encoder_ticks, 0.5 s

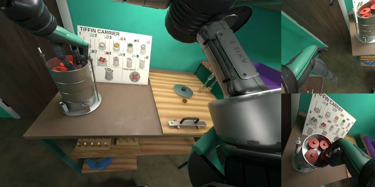R joints 139 15 -109 86 91 -102 116, 567 -66 201, -1 1 -100, 57 -82 -1, 4, tips 15 37 124, 24 55 126, 6 57 125, -10 40 60, -21 40 55. L joints 104 72 -52 127 82 -98 51, 458 244 246, 0 0 -100, -100 0 0, 96, tips 15 12 123, 21 -106 124, 4 -106 125, -13 -107 122, -28 -104 102. Torso joints 149. Base. Head -35 29. Camera 185 -52 394, 57 -50 -65, -56 -82 14
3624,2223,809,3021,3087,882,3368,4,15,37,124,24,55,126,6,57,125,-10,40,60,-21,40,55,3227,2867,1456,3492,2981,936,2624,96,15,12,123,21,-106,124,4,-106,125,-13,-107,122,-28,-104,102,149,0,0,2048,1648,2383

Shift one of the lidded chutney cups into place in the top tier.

3623,2214,812,3012,3088,879,3368,0,16,44,122,23,51,124,6,53,124,-10,42,56,-22,41,51,3227,2868,1456,3492,2982,937,2624,96,15,12,123,21,-106,124,4,-106,125,-13,-107,122,-28,-104,102,149,0,0,2048,1650,2382
